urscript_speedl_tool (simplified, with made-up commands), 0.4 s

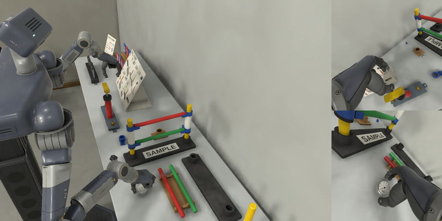R -87 974 737, 0 100 -1, 80 0 60, 64, tips 15 7 124, 24 86 126, 6 86 125, -10 40 66, -21 39 59. L -284 668 1249, -1 100 0, -93 -1 -37, 46, tips 15 -16 124, 23 -77 126, 7 -77 125, -10 -40 66, -21 -39 59. Base. Camera 1012, 1 59 81, 100 -2 0

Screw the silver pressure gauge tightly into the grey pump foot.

right: speedl(in_tool([0.000, -0.001, 0.017, 0.00, 0.00, 0.00]), a=5)
right: rq_move(87)
right: set_thumb([0.000, 0.003, 0.000])
right: set_index([0.000, 0.000, 0.000])
right: set_middle([0.000, -0.003, 0.000])
right: set_ring([0.000, 0.000, 0.000])
right: set_little([0.000, 0.000, 0.000])
left: speedl(in_tool([0.000, 0.000, 0.000, 0.00, 0.00, 0.00]), a=5)
left: rq_move(132)
left: set_thumb([0.000, 0.000, 0.000])
left: set_index([0.000, 0.000, 0.000])
left: set_middle([0.000, 0.000, 0.000])
left: set_ring([0.000, 0.000, 0.000])
left: set_little([0.000, 0.000, 0.000])
set_base([0.000, 0.000, 0.000])
